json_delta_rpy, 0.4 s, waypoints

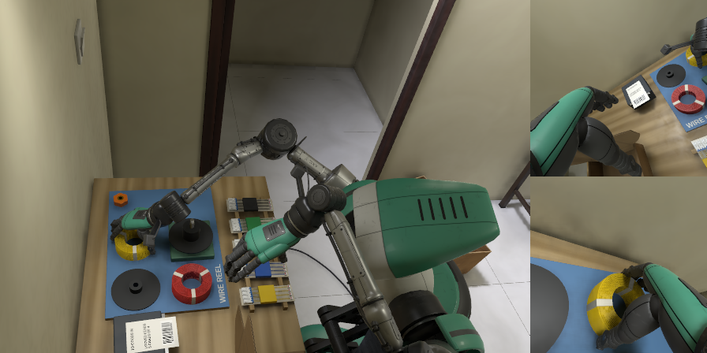R 700 -319 35, 2 -3 -100, 83 -56 3, 96, tips 16 -7 124, 22 109 123, 4 107 124, -13 103 122, -28 102 104. L 473 -13 317, 0 0 -100, -100 0 0, 96, tips 15 12 123, 21 -106 124, 4 -106 125, -13 -107 122, -28 -104 102. Base. Camera 741 538 1154, -29 -66 -69, -95 27 15

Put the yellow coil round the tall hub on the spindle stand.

{"right": {"position": {"x": -38.0, "y": 3.1, "z": 76.7}, "rotation": {"roll": 0.3, "pitch": -0.3, "yaw": 4.3}, "grip": 0.88, "thumb": {"thumb_x": -0.6, "thumb_y": 41.4, "thumb_z": 0.4}, "index": {"index_x": -1.3, "index_y": -27.8, "index_z": 5.7}, "middle": {"middle_x": -0.1, "middle_y": -12.6, "middle_z": 1.1}, "ring": {"ring_x": 1.0, "ring_y": -10.0, "ring_z": 2.0}, "little": {"little_x": 0.2, "little_y": 0.9, "little_z": -0.2}}, "left": {"position": {"x": -1.0, "y": 0.1, "z": 0.7}, "rotation": {"roll": 0.0, "pitch": -0.1, "yaw": 0.0}}, "base": {"forward": 0.1, "left": 0.0, "turn_left": 0.0}}
